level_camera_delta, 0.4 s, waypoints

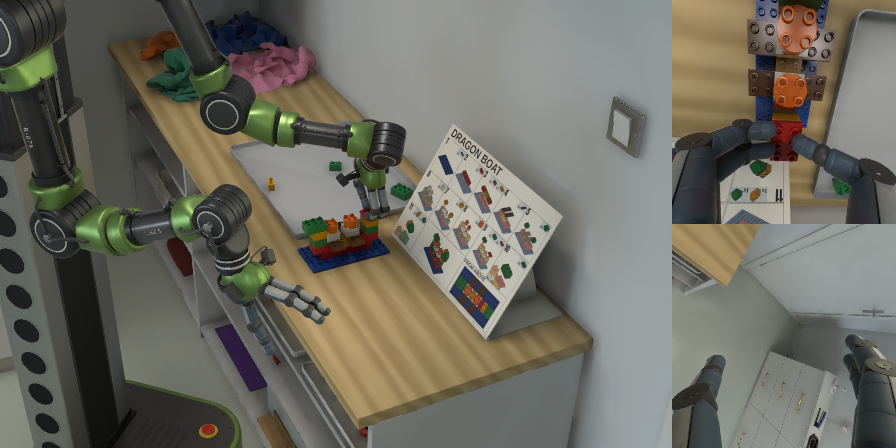R -72 1082 1281, 68 66 -31, 60 -75 -27, 126, tips 0 -75 146, 12 74 147, -12 74 147. L 75 1253 1895, -1 100 4, -41 -4 91, 15, tips 0 16 129, 12 -16 130, -12 -16 130. Base. Camera 2106, 0 56 83, 100 0 0

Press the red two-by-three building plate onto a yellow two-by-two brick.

R500500500500500500500i500500500m500500500 L495514499500500501485t500494497i500505498m500504498 B500500500
